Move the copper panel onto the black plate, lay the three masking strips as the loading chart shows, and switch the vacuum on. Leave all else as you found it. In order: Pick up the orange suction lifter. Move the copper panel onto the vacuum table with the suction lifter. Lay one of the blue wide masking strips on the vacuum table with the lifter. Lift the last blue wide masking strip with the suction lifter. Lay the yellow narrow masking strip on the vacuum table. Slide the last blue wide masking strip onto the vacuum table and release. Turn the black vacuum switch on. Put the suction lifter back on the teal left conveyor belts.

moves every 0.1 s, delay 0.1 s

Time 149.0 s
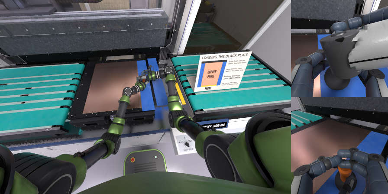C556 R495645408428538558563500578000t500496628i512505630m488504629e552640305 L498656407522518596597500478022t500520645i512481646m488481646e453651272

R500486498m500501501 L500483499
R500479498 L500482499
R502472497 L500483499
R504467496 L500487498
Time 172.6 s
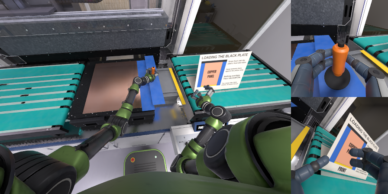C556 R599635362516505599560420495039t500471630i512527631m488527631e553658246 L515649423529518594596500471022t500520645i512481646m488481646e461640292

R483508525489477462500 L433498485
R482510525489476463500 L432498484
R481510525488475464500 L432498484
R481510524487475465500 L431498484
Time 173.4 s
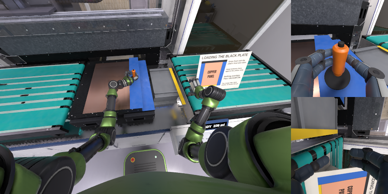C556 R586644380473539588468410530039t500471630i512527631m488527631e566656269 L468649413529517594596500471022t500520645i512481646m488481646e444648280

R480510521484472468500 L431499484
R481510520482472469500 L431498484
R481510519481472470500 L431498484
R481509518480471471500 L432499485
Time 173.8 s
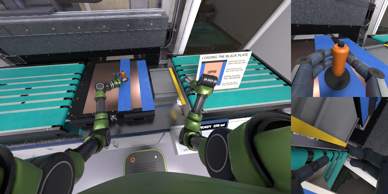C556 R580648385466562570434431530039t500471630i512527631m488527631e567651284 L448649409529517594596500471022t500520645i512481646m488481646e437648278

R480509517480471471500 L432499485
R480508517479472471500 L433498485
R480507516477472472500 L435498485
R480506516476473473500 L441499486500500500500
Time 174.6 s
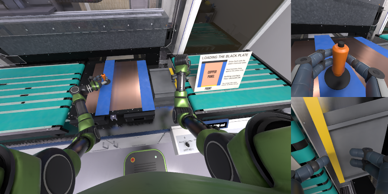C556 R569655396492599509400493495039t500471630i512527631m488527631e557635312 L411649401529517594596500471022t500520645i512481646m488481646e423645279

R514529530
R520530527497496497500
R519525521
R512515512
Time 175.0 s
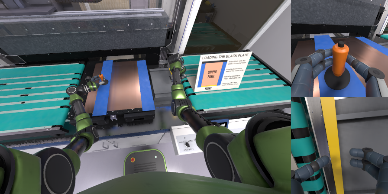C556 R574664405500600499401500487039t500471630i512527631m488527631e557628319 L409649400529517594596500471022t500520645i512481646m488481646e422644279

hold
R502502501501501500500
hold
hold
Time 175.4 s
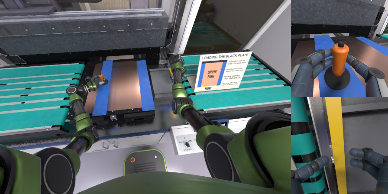C556 R575666407500600500401500488039t500471630i512527631m488527631e557627320 L409649400529517594596500471022t500520645i512481646m488481646e422644279

L501499499
hold
R501499499
R502499499 L502499499
hold
L502499499
hold
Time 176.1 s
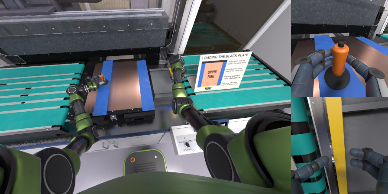C556 R575666407500600500401500488039t500471630i512527631m488527631e558627320 L409649400529517594596500471022t500520645i512481646m488481646e422644279

hold
hold
R499508498
R499515497500499500500
R499519497
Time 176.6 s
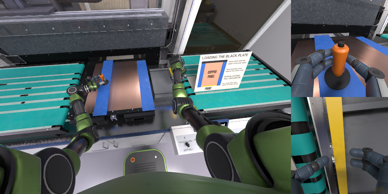C556 R575668407500600500401500488039t500471630i512527631m488527631e557628319 L410649400529517594596500471022t500520645i512481646m488481646e422644279

R500517497
R500515498
R500513498
hold
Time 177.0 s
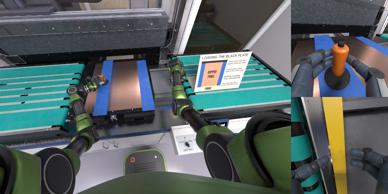C556 R575674406500600500401500487039t500471630i512527631m488527631e557629318 L410649400529517594596500471022t500520645i512481646m488481646e422644279

hold
hold
R501500499
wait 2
Rt500505500i500495500m500495500
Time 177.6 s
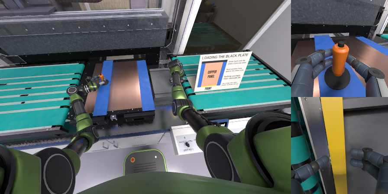C556 R575675407500600500401500487039t500471630i512527631m488527631e557629318 L410649400529517594596500471022t500520645i512481646m488481646e422644279

hold
Rt500505500i500495500m500495500
Rt500505500i500495500m500495500
Rt500505500i500495500m500495500
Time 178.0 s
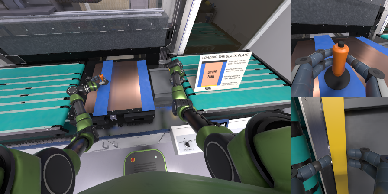C556 R575675407500600500401500487028t500477630i512522631m488522631e557629318 L410649400529517594596500471022t500520645i512481646m488481646e422644279

Rt500505500i500495500m500495500
Rt500501499i500499500m500499500
Rt500503497i500498498m500498498
hold
Rt500505498i500497498m500497498
Ri500497499m500497499
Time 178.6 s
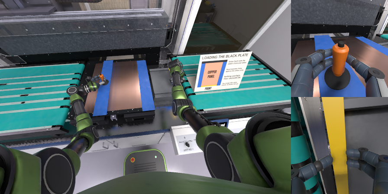C556 R575675407500600500401500487024t500480628i512520630m488520630e557629318 L410649400529517594596500471022t500520645i512481646m488481646e422644279

Rt500503500
hold
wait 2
R500500498
hold
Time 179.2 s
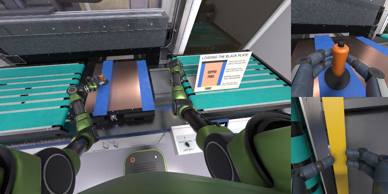C556 R575675407500600500401500487020t500482628i512519630m488519630e557629318 L410649400529517594596500471022t500520645i512481646m488481646e422644279

hold
R499499498
hold
R498499498
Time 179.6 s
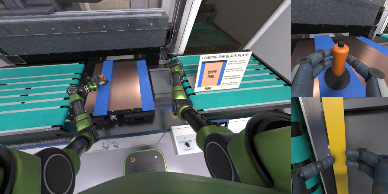C556 R575674406500600500401500487019t500482628i512518630m488518630e557629318 L410649400529517594596500471022t500520645i512481646m488481646e422644279

R498498499
R497498499
R497497499t500502500i500498500m500498500
R496494498
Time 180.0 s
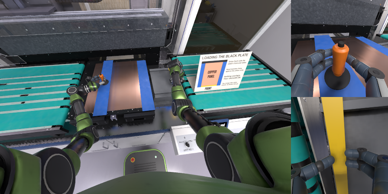C556 R574674406500600500401500487019t500482628i512518630m488518630e557629318 L410649400529517594596500471022t500520645i512481646m488481646e422644279

R495491498t500502499
R491485497
R487480497t500503499
R482474496500499500500i500498499m500498499
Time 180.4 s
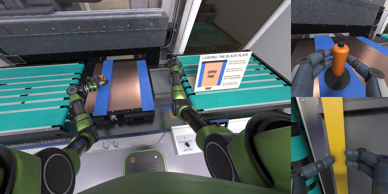C556 R572671406500600500401500487018t500482629i512518630m488518630e556629318 L410649400529517594596500471022t500520645i512481646m488481646e422644279

R478473492500497500500
R475476486500493500500
R472483479500489500500
R469490472500484500500
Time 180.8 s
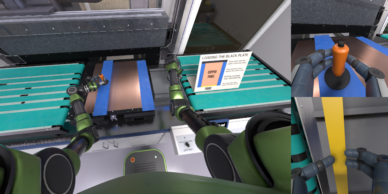C556 R564663403500600500402500482018t500483629i512518630m488518630e552631316 L410649400529517594596500471022t500520645i512481646m488481646e422644278

R468496467500481500500
R466500464500478500500
R465501462499477500500
R464501461499476500500
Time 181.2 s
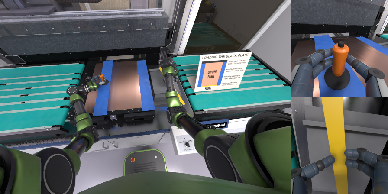C556 R553662393500600501408501462018t500483629i512518630m488518630e548640305 L410649400529517594596500471022t500520645i512481646m488481646e422644279

R464501461499476500500
R464501461500476501500
R464501460500476501500
R464501460500476501500
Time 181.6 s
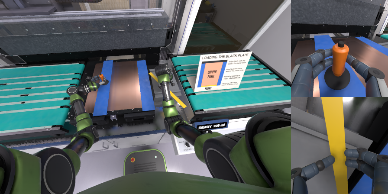C556 R541662381500600501422501438018t500483629i512518630m488518630e546647293 L410649400529517594596500471022t500520645i512481646m488481646e422644279

R464502460500476500500
R464502461499476500500
R464502461499476500500
R464501461499476500500
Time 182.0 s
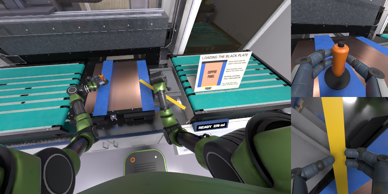C556 R529663368500600500442501419018t500483629i512518630m488518630e545652282 L410649400529517594596500471022t500520645i512481646m488481646e422644279

R464501460500476500500
R464501460500476501500
R464501461500476501500
R464501461499476501500
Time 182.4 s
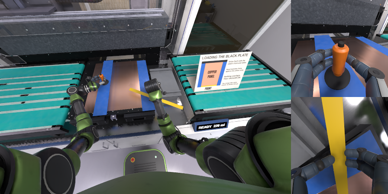C556 R517664355500600501466501406018t500482629i512518630m488518630e545655273 L410649400529517594596500471022t500520645i512481646m488481646e422644279

R465501462499476500500
R467501464500478500500
R470501467500480501500
R475501471500483501500
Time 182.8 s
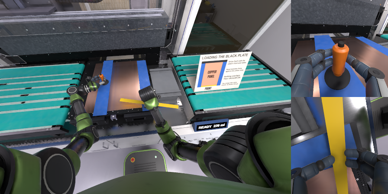C556 R505664343501600501492501400018t500482629i512518630m488518630e546656266 L410649400529517594596500471022t500520645i512481646m488481646e422644279

R479501476499485501500
R483500481500488500500
R487500485500491500500
R493500490500494500500
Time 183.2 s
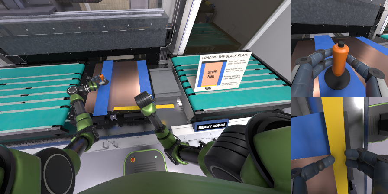C556 R498664336501600500508500400018t500482629i512518630m488518630e546657263 L410649400529517594596500471022t500520645i512481646m488481646e422644279

hold
R500499498
R501499499500500501500
hold
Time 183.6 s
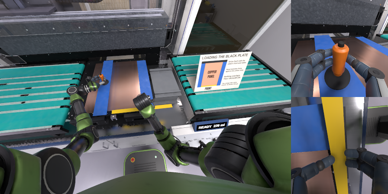C556 R497665334501600500512500401018t500482629i512518630m488518630e546657262 L410649400529517594596500471022t500520645i512481646m488481646e422644279

hold
B500503500
B500512500
B501524500
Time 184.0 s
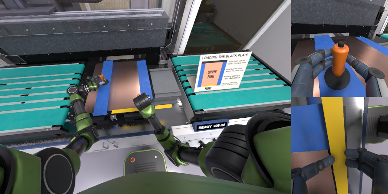C556 R496665334500600500512500401018t500482629i512518630m488518630e545657262 L409649400529517594596500471022t500520645i512481646m488481646e420644279

B502536501
B502546501
R496499499500500499500 B502553501
B503557501
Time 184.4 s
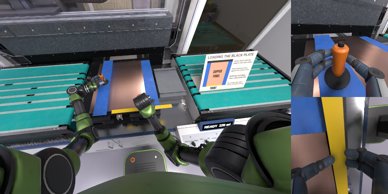C556 R496665334500600500512500401018t500482629i512518630m488518630e542657262 L409649400529517594596500471022t500520645i512481646m488481646e418644279

B503558501
B502556501
B502551501
B502544501
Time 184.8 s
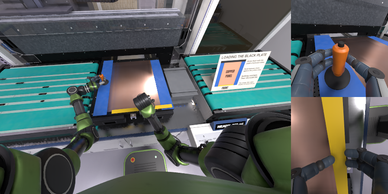C556 R497665334500600500512500401018t500482629i512518630m488518630e544657262 L410650400529517594596500471022t500520645i512481646m488481646e420644279

B501534501
B501522501
B501509500
hold
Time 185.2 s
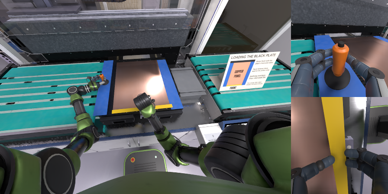C556 R498664334501600500512500401018t500482629i512518630m488518630e549657263 L411650401529517594596500471022t500520645i512481646m488481646e424644280

hold
hold
hold
hold
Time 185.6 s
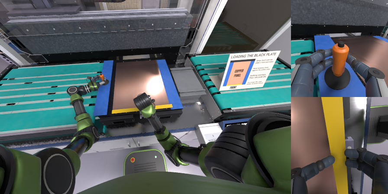C556 R496665334500600500512500401018t500482629i512518630m488518630e545657262 L409649400529517594596500471022t500520645i512481646m488481646e421644279

hold
hold
hold
hold
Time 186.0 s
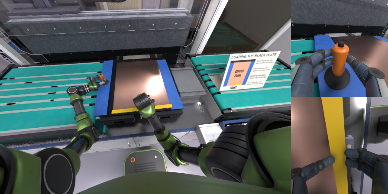C556 R497664334500600500512500401018t500482629i512518630m488518630e547657262 L410649400529517594596500471022t500520645i512481646m488481646e422644279

hold
R500500499
hold
R501499499
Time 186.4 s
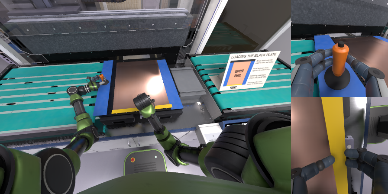C556 R497665334500600500512500401018t500482629i512518630m488518630e546657262 L410649400529517594596500471022t500520645i512481646m488481646e422644279

hold
R501502498 L503499499
R499506498 L504501499
R498510498 L507504500
R498513498 L509506500
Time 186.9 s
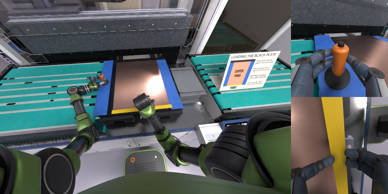C556 R496666334500600500512500401018t500482629i512518630m488518630e547657262 L410650401529517594596500471022t500520645i512481646m488481646e422645279

R499513498 L511508500
R500511498 L511508500
L510506500
L508504500
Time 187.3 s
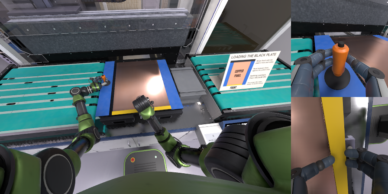C556 R496670334500600500512500401018t500482629i512518630m488518630e548657260 L413653401529517594596500471022t500520645i512481646m488481646e424645278

L505503500
R501500499 L503502500
L501503499
L501503499
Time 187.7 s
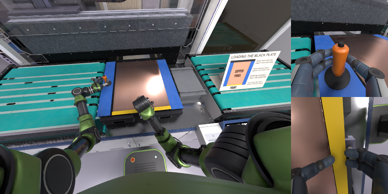C556 R496670334500600500512500401018t500482629i512518630m488518630e548657260 L415655401529517594596500471022t500520645i512481646m488481646e424645278

L501504499
L501505499
L501504499
L501503499
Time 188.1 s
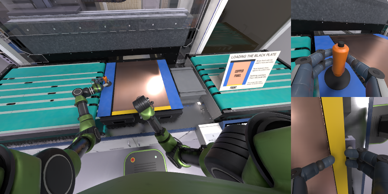C556 R496670334500600500512500401018t500482629i512518630m488518630e548657260 L415657401529517594596500471022t500520645i512481646m488481646e424645278

hold
hold
hold
R500502500
R500503500
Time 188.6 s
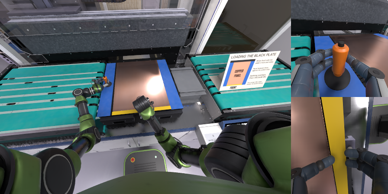C556 R495671334500600500512500401018t500482629i512518630m488518630e548657260 L414657402529517594596500471022t500520645i512481646m488481646e424645279

R500505500500501500500
R501505499
R501504499
hold
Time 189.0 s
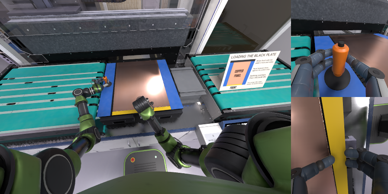C556 R495672334500600500511500401018t500482629i512518630m488518630e549657260 L414657402529517594596500471022t500520645i512481646m488481646e424645279

hold
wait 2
Rt500499499i500501500m500501500
Rt500493500i500506500m500506500
Rt500490501i500509501m500509501
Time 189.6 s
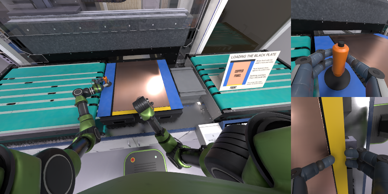C556 R495673334500600500511500401019t500482629i512518630m488518630e549657260 L414657402529517594596500471022t500520645i512481646m488481646e424645279

Rt500489501i500509501m500509501
Rt500491501
Rt500494501i500503500m500503500
Rt500496501
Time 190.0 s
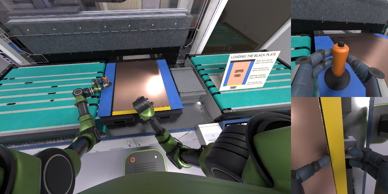C556 R495672334500600500511500401038t500472629i512527631m488527631e549657260 L414657402529517594596500471022t500520645i512481646m488481646e424645279

hold
hold
R501501500504500501500
R502501501508499501500
R503502501511499501500
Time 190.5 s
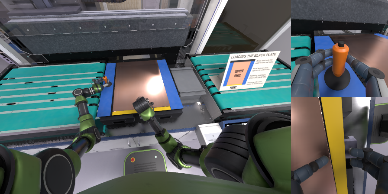C556 R496672334500600504511504401041t500470630i512528631m488528631e550658258 L414657402529517594596500471022t500520645i512481646m488481646e424645279

R503502501512499501500
R503501502512500502500t500501500
R502501503511500502500
R502501503t500502500
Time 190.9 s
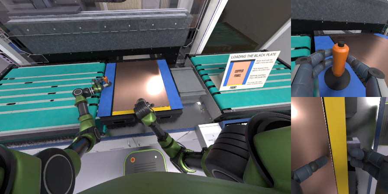C556 R496673335498598517512517402041t500469630i512528631m488528631e554658253 L414657402529517594596500471022t500520645i512481646m488481646e424645279

R501500504
R501500504502500500500
R500499504
R500499503
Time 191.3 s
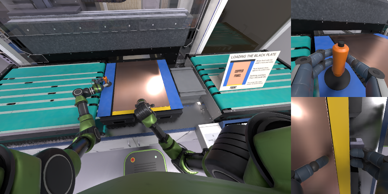C556 R496673337498598520512521403040t500471630i512528631m488528631e555658253 L414657402529517594596500471022t500520645i512481646m488481646e424645279

R500499503
hold
R501499501i500498500m500498500
R501494498i500497499
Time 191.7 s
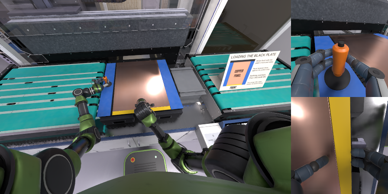C556 R496673338498598521512521403042t500471630i512530631m488530631e555658253 L414657402529517594596500471022t500520645i512481646m488481646e424645279

R501487494m500497499
R501475492i500496499m500496499
R502467492i500499500m500498500
R501465493m500500501
